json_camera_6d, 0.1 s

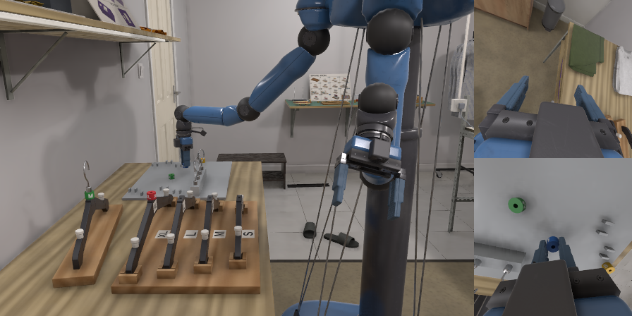R -232 22 1780, 2 97 26, -40 -23 89, 25. L 233 86 713, -23 90 -38, -97 -25 0, 94. Base. Camera 528, -2 -97 -25
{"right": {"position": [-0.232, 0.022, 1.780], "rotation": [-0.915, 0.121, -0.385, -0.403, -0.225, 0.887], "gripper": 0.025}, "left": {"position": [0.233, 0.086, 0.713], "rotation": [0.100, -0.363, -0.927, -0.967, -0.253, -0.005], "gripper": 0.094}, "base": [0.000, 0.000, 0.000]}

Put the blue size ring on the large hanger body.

{"right": {"position": [-0.228, 0.005, 1.739], "rotation": [-0.918, 0.120, -0.378, -0.395, -0.226, 0.890], "gripper": 0.001}, "left": {"position": [0.233, 0.086, 0.713], "rotation": [0.100, -0.362, -0.927, -0.967, -0.253, -0.005], "gripper": 0.094}, "base": [0.000, 0.000, 0.000]}
